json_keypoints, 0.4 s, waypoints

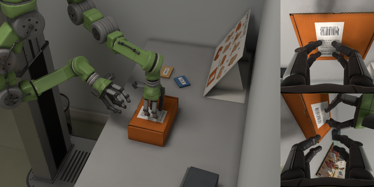R 403 -137 146, 84 -25 -47, 45 -15 88, 33, tips 18 -25 147, 18 24 146, -18 24 146, -18 -24 147. L 525 -99 108, 1 0 -100, 9 100 0, 24, tips 18 18 147, 18 -22 149, -18 -25 149, -18 23 148. Base. Camera 867 -1279 1253, -24 72 -65, 96 29 -4
{"right": {"points": [301.3, -106.4, 203.2, 390.6, -133.1, 123.1, 414.4, -140.9, 169.8], "thumb": [18.0, -24.6, 147.0], "index": [18.4, 24.3, 146.3], "middle": [-18.4, 24.3, 146.4], "ring": [-18.4, -24.3, 146.8]}, "left": {"points": [523.9, -98.3, 228.5, 527.4, -76.8, 108.4, 523.5, -120.6, 108.5], "thumb": [18.1, 18.4, 147.4], "index": [18.4, -21.6, 148.9], "middle": [-18.4, -25.4, 149.2], "ring": [-18.4, 22.7, 148.1]}, "base": [0.0, 0.0, 0.000]}

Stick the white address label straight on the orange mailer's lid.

{"right": {"points": [297.0, -129.4, 224.1, 368.9, -170.4, 124.4, 408.7, -193.7, 210.8], "thumb": [18.1, -47.5, 147.1], "index": [18.4, 47.4, 146.4], "middle": [-18.4, 47.5, 146.5], "ring": [-18.4, -47.5, 146.9]}, "left": {"points": [491.4, -96.0, 220.0, 493.1, -76.7, 100.0, 490.0, -115.3, 100.0], "thumb": [18.6, 17.4, 146.9], "index": [18.4, -18.4, 147.1], "middle": [-18.4, -18.1, 147.0], "ring": [-18.4, 17.5, 147.0]}, "base": [-0.1, -0.8, 0.000]}
